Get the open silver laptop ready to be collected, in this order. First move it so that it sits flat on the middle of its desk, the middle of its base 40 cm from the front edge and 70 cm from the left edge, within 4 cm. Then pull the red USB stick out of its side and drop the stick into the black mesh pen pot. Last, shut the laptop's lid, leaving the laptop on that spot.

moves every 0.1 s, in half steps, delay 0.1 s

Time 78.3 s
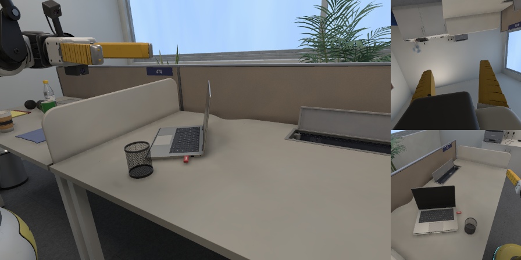C520 R470503366590507456544503590111e398417343

hold
R500504500
R500516500e500516500
R500530500e499532496
R500542500e499542498
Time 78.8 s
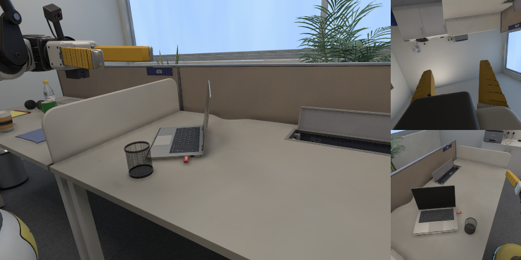C520 R470507366590507456544503590111e398420344

R500552500e504548517
R501552502e504548512
R500546500e501544504
R499542498e500542500
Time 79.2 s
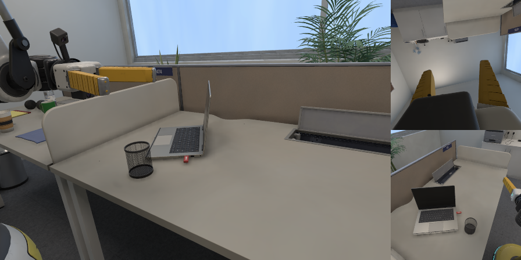C520 R470518366590507456544503590111e399431346

R500542500e499542498
R500542500e499542496
R500538500e499540496
R500538500e498540494
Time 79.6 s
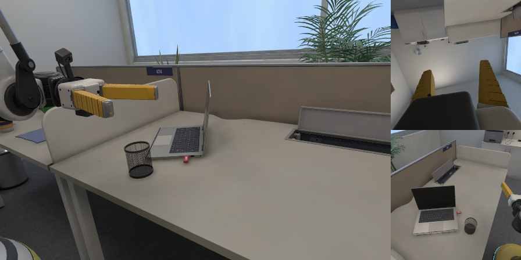C520 R470527366590507456544503590111e398440346

R500534500e497538485
R500520500e497524485
Re498508494
hold
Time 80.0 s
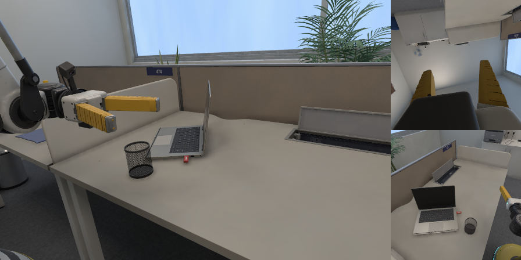C520 R470531366590507456544503590111e398445343

hold
hold
R498510526501500502500
R495518552505502504500
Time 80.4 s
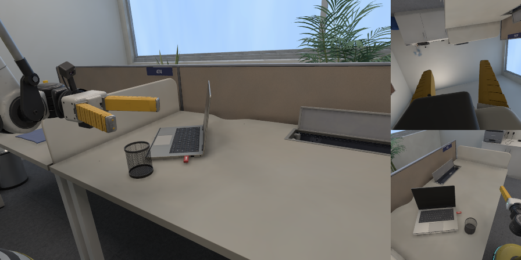C520 R470532367590507456544503590111e398446345

R492524579514504512500
R488528587522506521500
R485528591527506525500
R486528595529506524500
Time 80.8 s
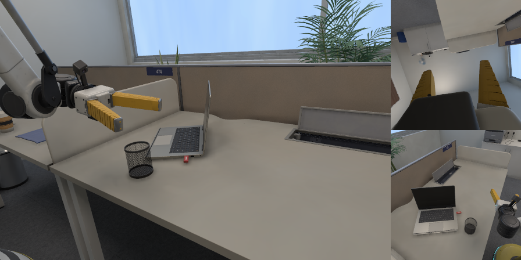C520 R467538386586525455548496588111e398447349

R483528595530508525500
R483528595528508527500
R484526596528506527500
R484526596530506525500
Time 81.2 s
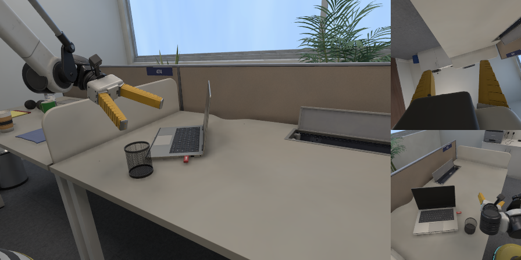C520 R464543407576549457555487583111e398448353

R484526599530506525500
R487526600530506525500
R487524600531506527500
R487522597530506525500
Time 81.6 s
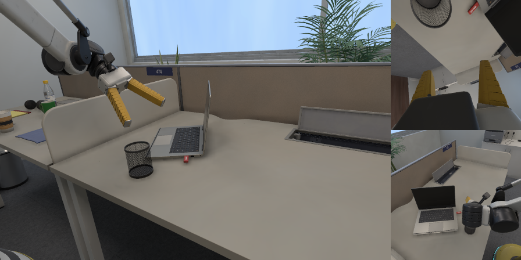C520 R461549428563570466563481576111e400451359

R488522598530506525500
R488524598530506525500
R488524598532506524500
R491522599532506524500
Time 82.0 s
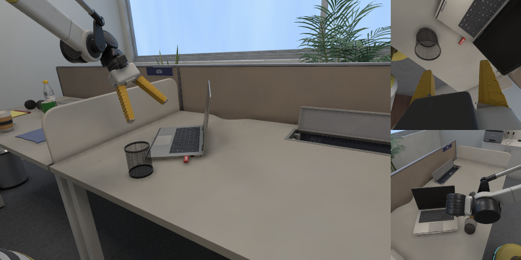C520 R458554449547586479570478568111e403455366

R492522601531506527500
R492522601531506527500
R494522599532508524500
R494524599532508524500
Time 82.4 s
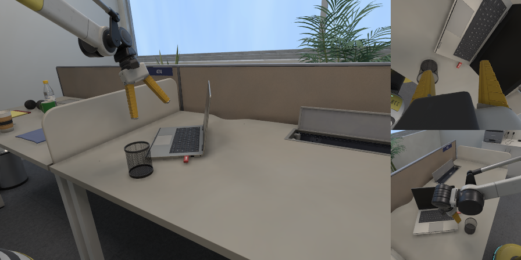C520 R456558471529596496578478558111e408462374

R496524598532506524500
R498524602533506526500
R500524600531506527500
R500524600530508525500
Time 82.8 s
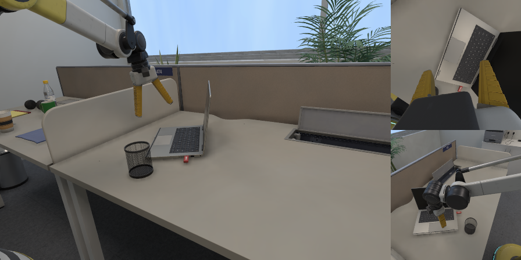C520 R455564493511598516585482550111e413471382

R501526599532508524500
R502528597532508524500
R504530597532508524500
R506532596532508524500
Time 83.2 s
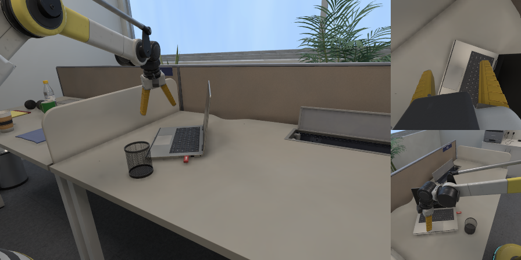C520 R455570514495593535591489541111e419483391

R506536596533508526500
R507540590532506524500
R510548581529506521500
R514556568525506519500
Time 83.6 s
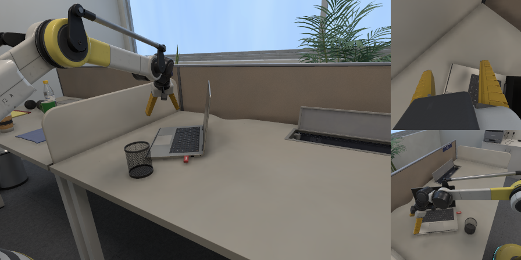C520 R456579533482582555594497535111e425502399

R511550541516504513500
R508538519
R505520504
hold
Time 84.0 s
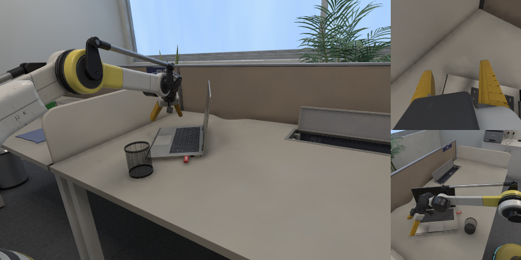C520 R458587539478577560594500533111e428513401

hold
R500500500
R500504500
R500522500
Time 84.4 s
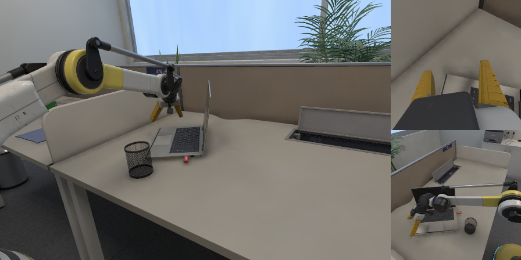C520 R458587539479577561594500533111e428513401

R500542497
R502552496
R504546495
R506534491
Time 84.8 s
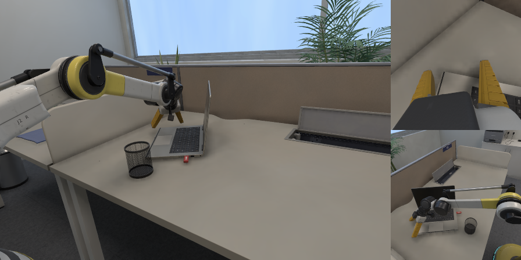C520 R458597538479576561594500533111e429518402

R511518488
R515506482
R516502484
R522502482499502498500
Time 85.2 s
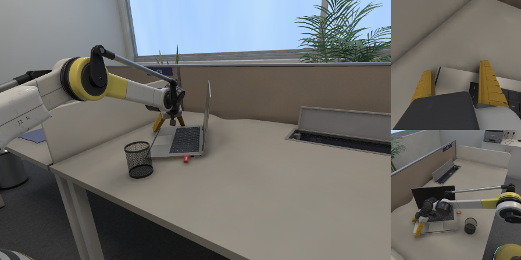C520 R460599536479576561594500533111e430517401

R532502483499506498500
R543502482499512498500
R555502481500518500500
R563502475500522500500
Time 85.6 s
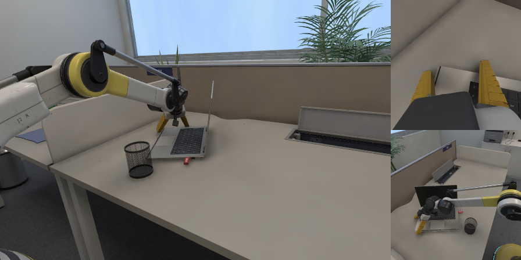C520 R468599533484576562597500525111e432514399

R567504473500522500500
R565504471499522498500
R565504467499524498500
R564504462500524500500
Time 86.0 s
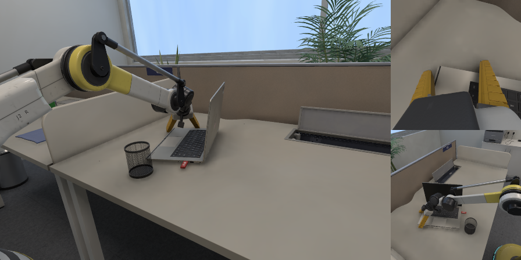C520 R480599527495577564600500508111e435510397

R563502461500524500500
R558504461499522498500
R546504465500518500500
R537504472500514500500
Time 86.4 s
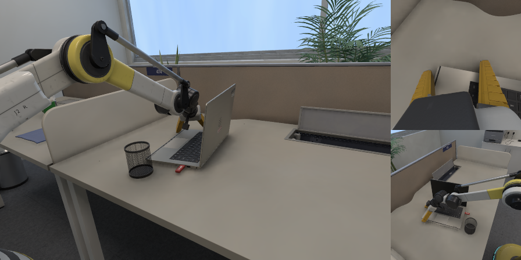C520 R491599520505576564600500492111e437505394

R526502482499510498500
R512500499
R500496517
hold
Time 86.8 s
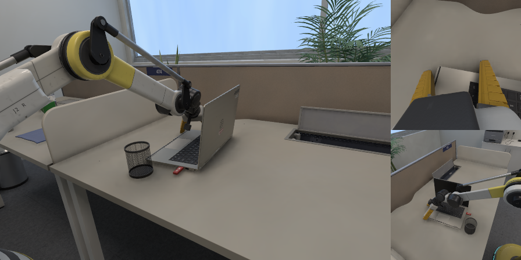C520 R494598520508577564599500488111e437505393

R497498507
hold
R500500500
R500496500
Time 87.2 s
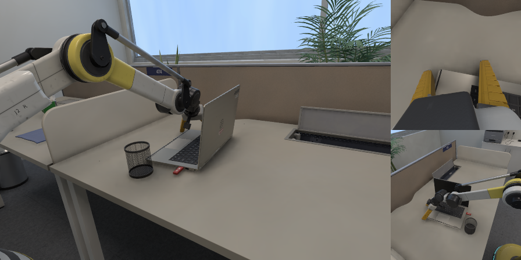C520 R494598520508577564599500488111e437505394

R497474500498492501500
R493450497498484501500
R486434490497474500500
R477428484496466501500
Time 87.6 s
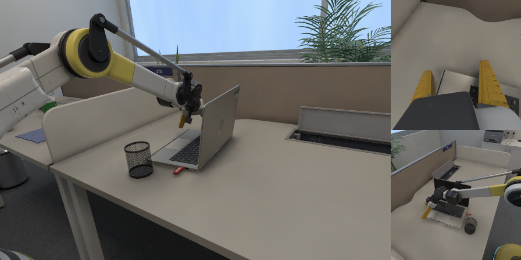C520 R492589519501578563600499500111e437501392

R466434480496464501500
R457438474496462501500
R448448468494462499500
R446458465494462499500
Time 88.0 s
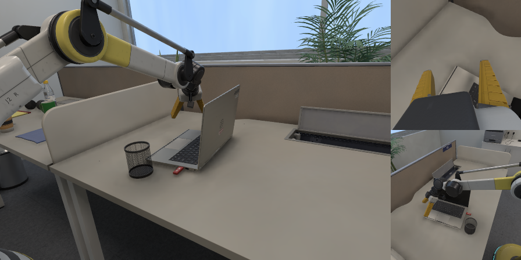C520 R484575514484580557596499527111e436492388

R438468460494462499500
R437476459494464499500
R436486457494462499500
R435496455494462499500
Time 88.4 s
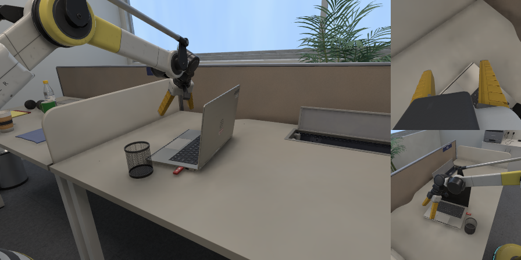C520 R470570505471583548585499553111e433484384

R435510453494462499500
R438524453496462498500
R449542455495462496500
R460556460495462496500
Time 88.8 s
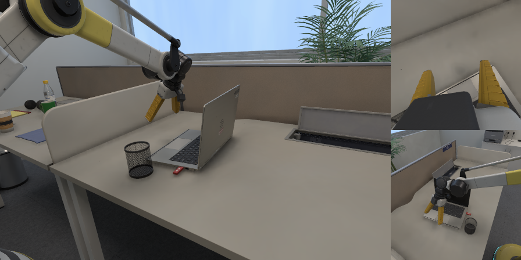C520 R457574495461585536567499574111e430480383

R477566470495462496500
R491570477495466496500
R501558487496478498500
R503540493497488500500
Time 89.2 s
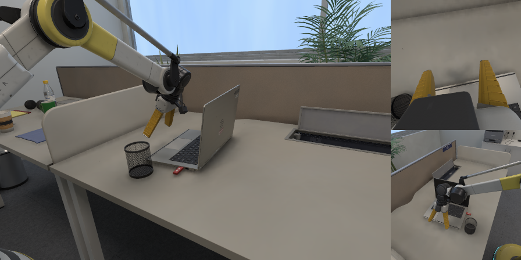C520 R454588489456586525548499588111e432488388

R502520496
hold
R500500500
hold
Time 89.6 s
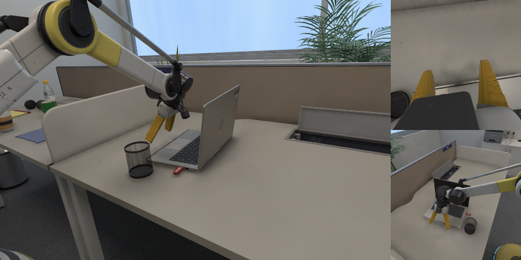C520 R454590489456587523546500589111e433490389

R500504500
R502522499
R503540498
R508544497
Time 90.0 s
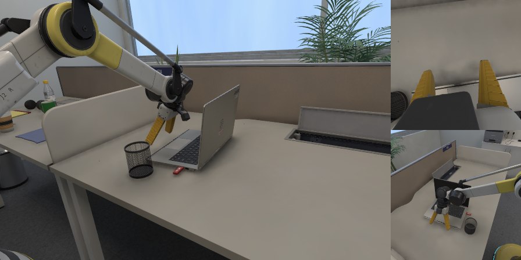C520 R455595489456587523546500589111e433492390

R511536495
R516520491
R521508488
R524502488
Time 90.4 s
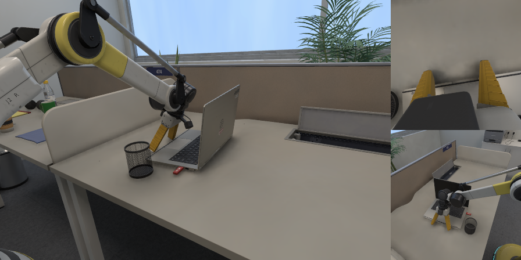C520 R458600487456587523546500589111e436495390

R525500490
R540500487500502500500
R550502484500506500500
R565502481500508500500
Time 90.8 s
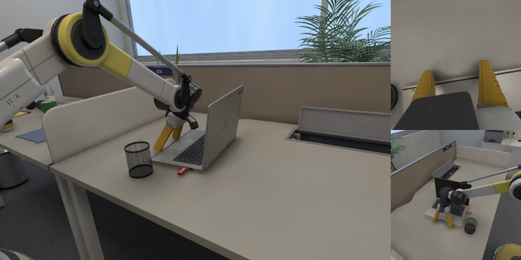C520 R464600485456586524548500588111e439496389

R578502475499510498500
R591502470499512498500
R594502466500512500500
R598502463500512500500
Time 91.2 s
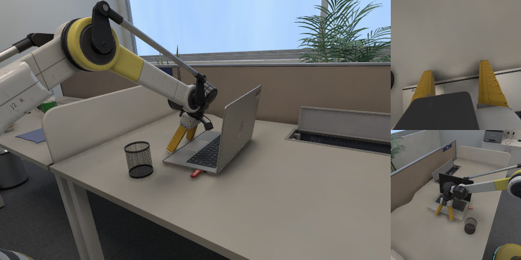C520 R480599480458587526553500585111e446500385

R602504460500512500500
R598504458500512500500
R595504458500512500500
R597504454499514498500
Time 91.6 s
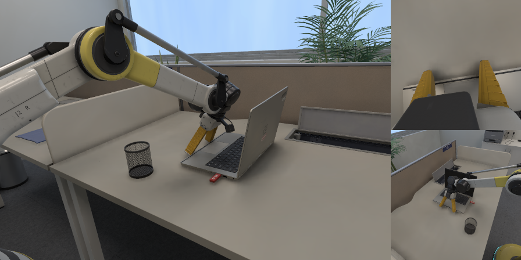C520 R500599471459586530559500581111e454505380

R593504455499514498500
R590504454500512500500
R586504455500512500500
R573504458499510498500
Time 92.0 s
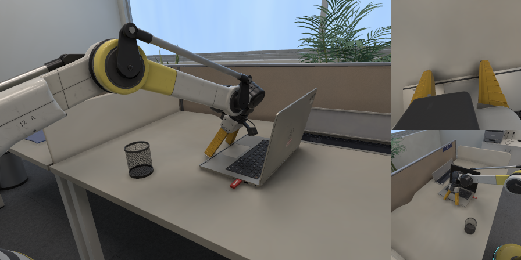C520 R518599463461586533565500576111e461511375

R562504464499508498500
R545504473500508500500
R531504481
R510500498
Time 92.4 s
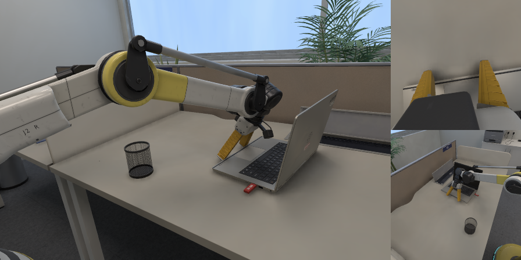C520 R527599457463586534568500573111e465516372

R494496509
R491496511
hold
R500500500
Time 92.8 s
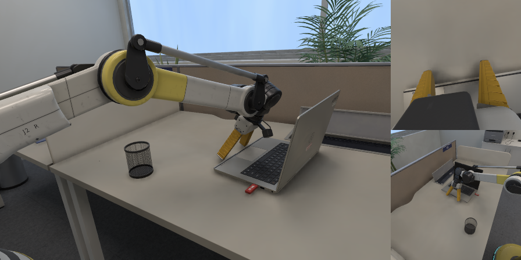C520 R526599459463587534569500573111e464515373

hold
R500496500500502500460
R500476497500508500460
R500454493502514499460
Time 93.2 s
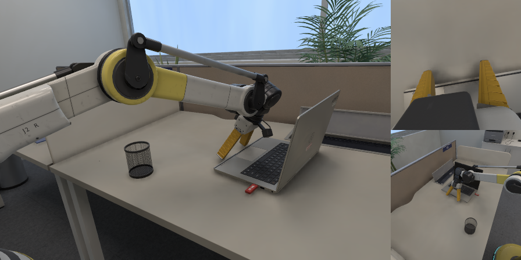C520 R526597459464586535571501571109e464512372

R500440486503524500460
R500438478502532503460
R499442467504534502469
R499446457504536502500
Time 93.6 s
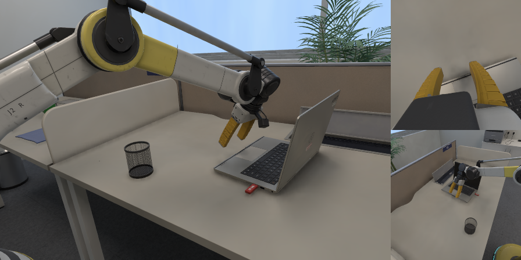C520 R526584454472585544584500554050e459492366

R500454448504536502500
R498462445504536502500
R498468441504534502500
R500474437504536502500
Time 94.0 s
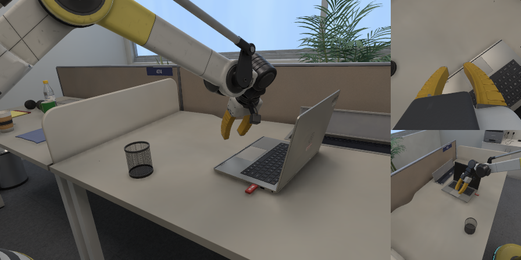C520 R525575442484583553596499529041e452475356

R501480436503536500500
R500484434503536500500
R499488432503536500500
R499492432503534500500
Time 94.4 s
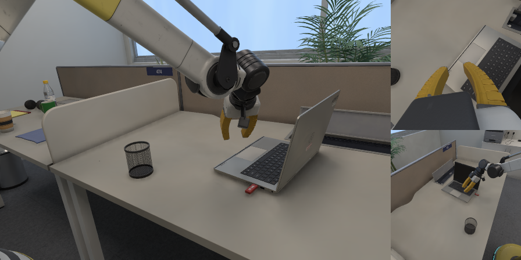C520 R525572427500582558600499502041e445464347

R499498432503534500500
R501502431503534500500
R503508432503534500500
R503514434503536500500
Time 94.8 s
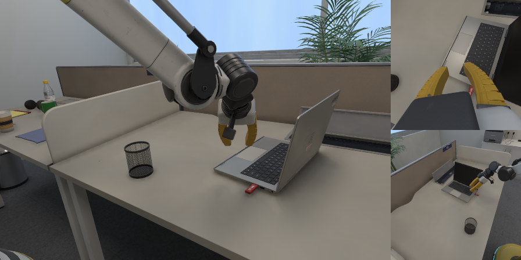C520 R525572412515580559597500476041e439457340

R504522436502536499500
R506530439502536499500
R509542450502534499500
R510552459502536499500
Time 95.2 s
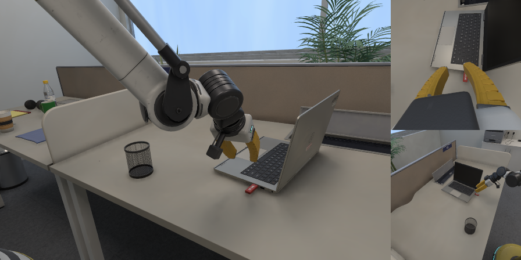C520 R526579399531578555587500451041e438456337

R512558475502536499500
R514560488500532497500
R510550498499520498500
R507534503500508500500
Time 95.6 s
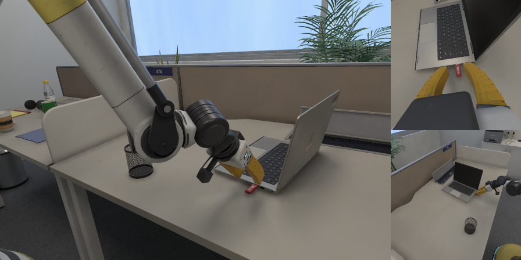C520 R529591396544576548574500433041e445462341

R503518500
R500506500498500501500
hold
hold
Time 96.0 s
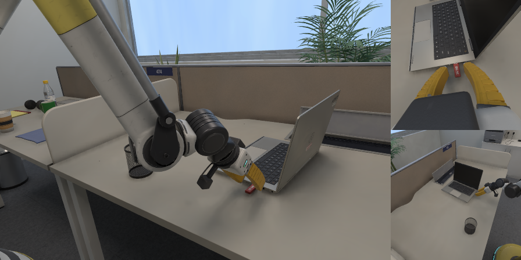C520 R529593396544577547573500432041e447464342

R506514505
R510528510
R509528509
R502520503
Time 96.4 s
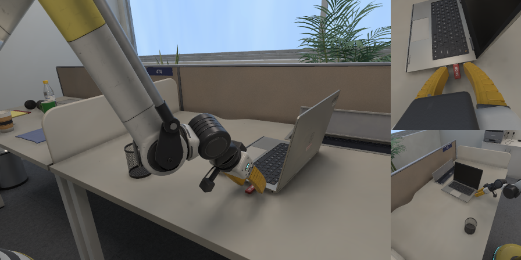C520 R531597397544577547573500432041e450467344

R500512500
hold
hold
hold
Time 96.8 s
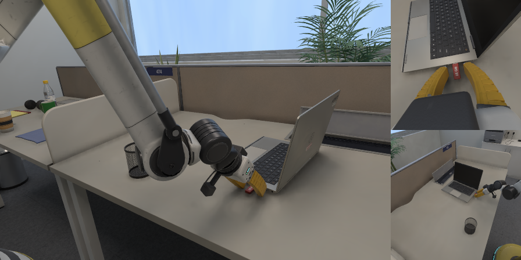C520 R531599397544577547573500432041e451468344

R500500500500500500460
hold
hold
hold
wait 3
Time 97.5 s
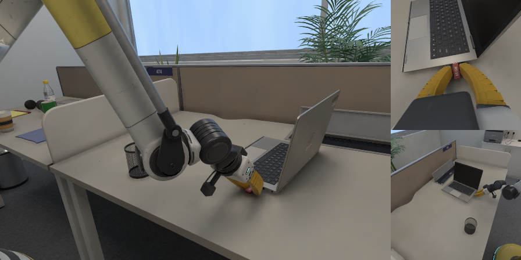C520 R531599397544577547573500432014e451468344

hold
hold
hold
R471500469
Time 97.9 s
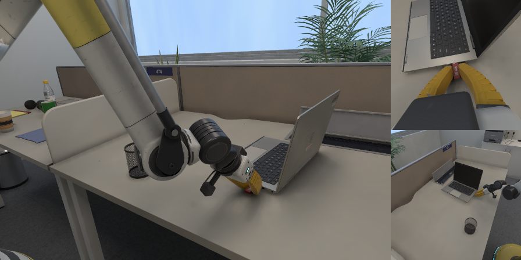C520 R531599397544577547573500432014e451468344

R444500441
R454496452
hold
R500502500
